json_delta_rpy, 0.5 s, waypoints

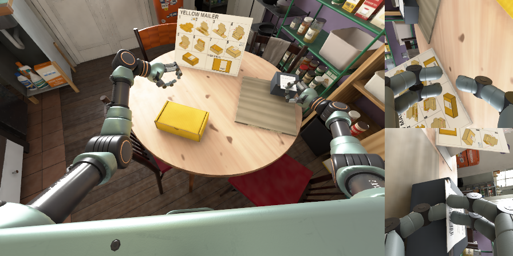R 684 -527 849, 91 35 -23, 29 -11 95, 0, tips 0 -9 129, 12 6 130, -12 9 131. L 699 17 926, 30 -77 -57, -9 57 -81, 15, tips 0 17 130, 12 -15 130, -12 -15 131. Base. Camera 125 -7 1395, 54 -4 -84, -8 -100 0

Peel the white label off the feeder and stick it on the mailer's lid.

{"right": {"position": {"x": -58.3, "y": 24.5, "z": 20.0}, "rotation": {"roll": -0.1, "pitch": -0.2, "yaw": 0.5}, "thumb": {"thumb_x": 0.0, "thumb_y": 5.1, "thumb_z": -4.0}, "index": {"index_x": 0.0, "index_y": -5.3, "index_z": -3.1}, "middle": {"middle_x": 0.0, "middle_y": -5.6, "middle_z": -2.6}}, "left": {"position": {"x": -0.8, "y": -0.6, "z": 0.3}, "grip": 0.11, "thumb": {"thumb_x": 0.0, "thumb_y": -0.6, "thumb_z": -0.6}, "index": {"index_x": 0.0, "index_y": -0.1, "index_z": 0.2}, "middle": {"middle_x": 0.0, "middle_y": -0.3, "middle_z": 0.5}}, "base": {"forward": 0.1, "left": 0.6, "turn_left": 0.0}}
